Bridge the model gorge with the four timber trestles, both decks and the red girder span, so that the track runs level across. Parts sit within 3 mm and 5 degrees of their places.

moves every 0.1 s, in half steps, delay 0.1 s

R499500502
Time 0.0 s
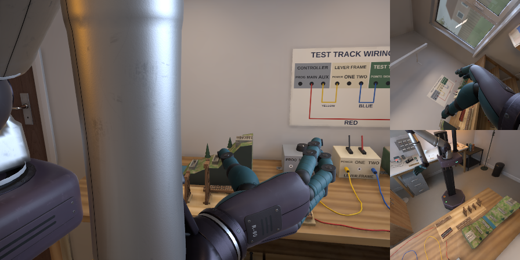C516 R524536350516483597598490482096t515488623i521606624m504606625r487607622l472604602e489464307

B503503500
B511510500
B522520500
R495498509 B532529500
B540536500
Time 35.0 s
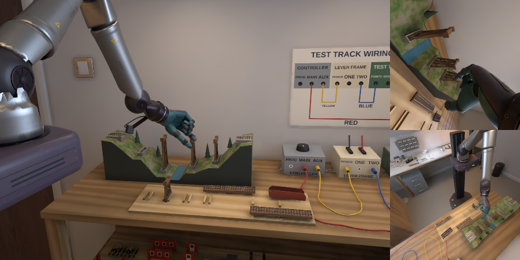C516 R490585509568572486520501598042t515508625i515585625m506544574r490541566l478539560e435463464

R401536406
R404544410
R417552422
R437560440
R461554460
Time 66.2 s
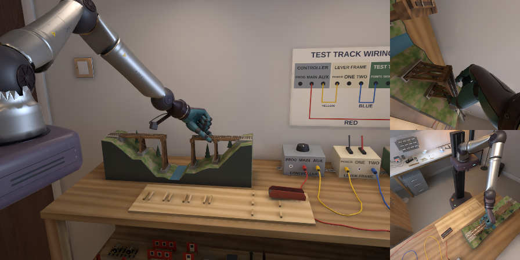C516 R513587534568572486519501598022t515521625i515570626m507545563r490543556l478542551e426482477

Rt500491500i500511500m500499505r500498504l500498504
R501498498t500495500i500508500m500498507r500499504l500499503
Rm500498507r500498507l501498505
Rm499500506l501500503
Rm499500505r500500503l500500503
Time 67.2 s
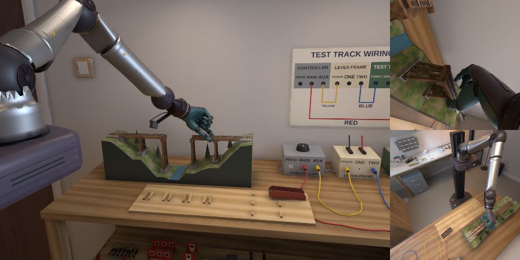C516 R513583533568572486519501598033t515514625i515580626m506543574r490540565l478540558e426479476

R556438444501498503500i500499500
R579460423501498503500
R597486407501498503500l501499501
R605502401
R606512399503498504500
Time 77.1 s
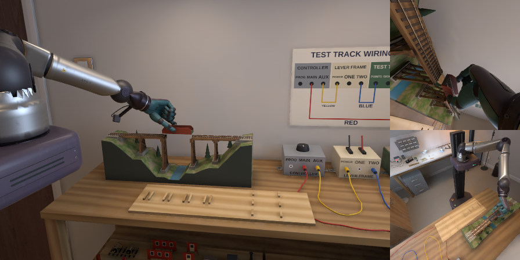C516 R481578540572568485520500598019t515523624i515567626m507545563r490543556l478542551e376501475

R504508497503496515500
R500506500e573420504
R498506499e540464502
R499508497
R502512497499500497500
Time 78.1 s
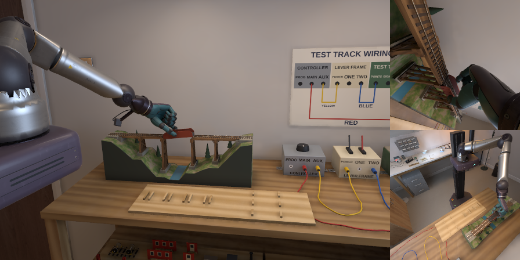C516 R481583540572568486519500598019t514523624i515567626m507545563r490543556l478542551e381498476

hold
hold
hold
R500488496e490506497
R500474496e488498493
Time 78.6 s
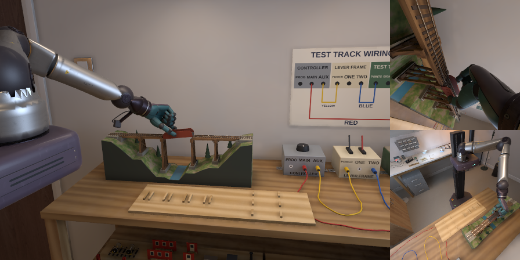C516 R481582540572568486519500598019t514522624i515567626m507545562r490543556l478542551e379501476

R500472496
hold
hold
Rt503513498i501488497
hold
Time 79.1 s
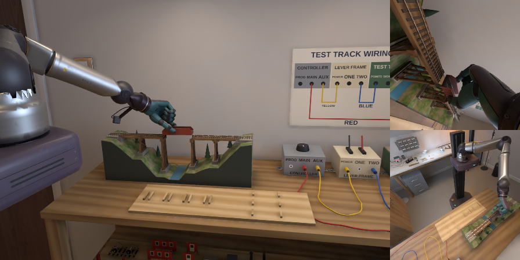C516 R481579540572568486519500598019t515522625i516567626m507545562r490543556l478542551e377500475

hold
R502498497505502507500
R504498497508506514500t500512497
R504502497510506515500
R504508497
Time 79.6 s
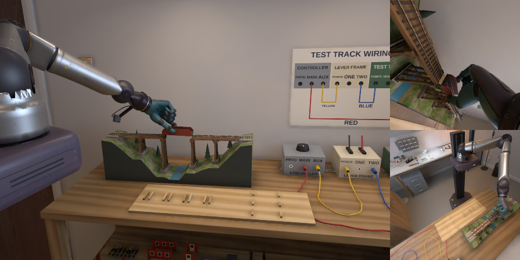C516 R481580540568572487521498598019t516522624i515567626m507545562r490543556l478542551e382495475

R504510497503502506500
R504510497501500503500
R503512495499500497500
R500512496498500492500e461564501
R497516496498500487500e436598496
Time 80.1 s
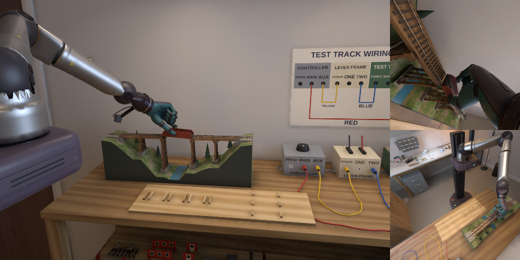C516 R482582540568573487522498598019t516522624i515567626m507545562r490543556l478542551e385493476

R497514498498500487500e429616492
R497508498499500490500e450586491
Re472552493
hold
hold
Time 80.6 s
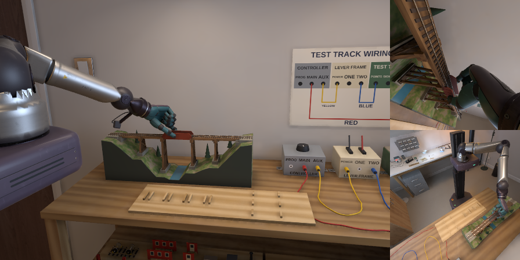C516 R481583541572568486521498598019t514522624i515567626m507545562r490543556l478542551e376507475

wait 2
Rt501506499i501494499
Rt501500500i500499500
Rt500498500i500502500
Rt500496500i500504500
Rt500490500i500512500m500499503r500499502l500499501
Rt501489500i500513499m500499506r500496504l501498505
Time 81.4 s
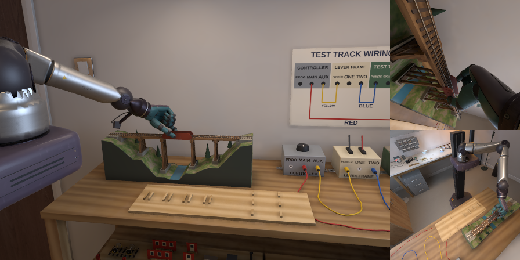C516 R481584541572568486521498598024t514519624i515571626m507545563r490543556l478542551e375507475

Rt501495500i500509499r500499505l500499503
Ri500503500m500500506r500499503l501498505
Rm500500506r500501504l501499504
hold
R502490497r500500503l500500502
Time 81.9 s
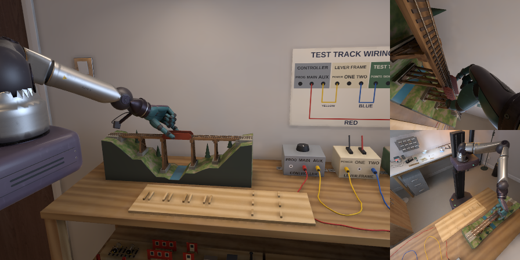C516 R481584541572568486521498598036t515512624i515582626m507544573r490541563l479539558e375507475

R502476497m500500501r500500502
R501452494l500500501
R499430490r500499501e486460488
R492416473r500499501e484428480
R484416446e495378468
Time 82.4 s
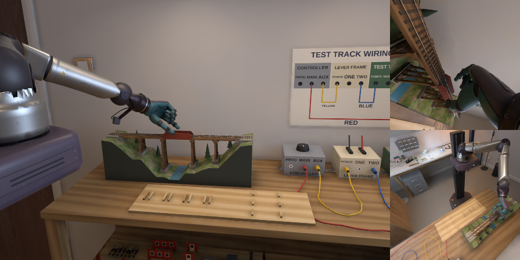C516 R481575540572568486521498598036t515512624i515582626m507544574r490540565l479539559e374501473

R477426421e529322456
R469444398e559298443
R464458388e565316433
R457470380
R455476379
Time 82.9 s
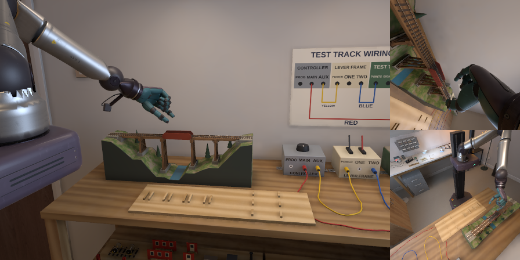C516 R476564524572568486522497598036t515512624i515582626m507544574r490540566l479539559e383466463

R459482388
R467486404
R478492433
hold
hold
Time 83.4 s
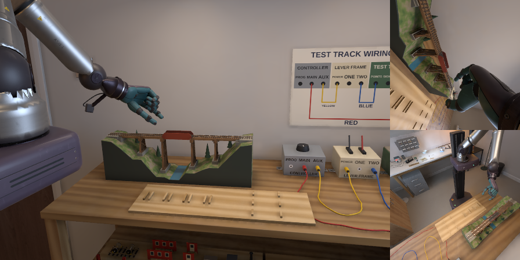C516 R469561506572568486521497598036t515512624i515582626m507544574r490540566l479539559e385454453

hold
hold
hold
hold
hold
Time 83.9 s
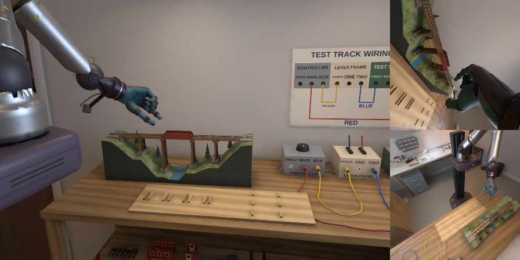C516 R468561505572568486521498598036t515512624i515582626m507544574r490540566l479539559e385454453

hold
hold
hold
hold
hold
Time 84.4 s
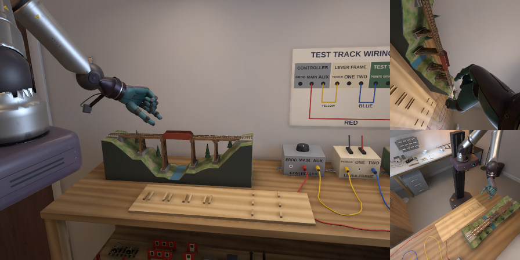C516 R468561505572568486521498598036t515512624i515582626m507544574r490540566l479539559e385454453

done
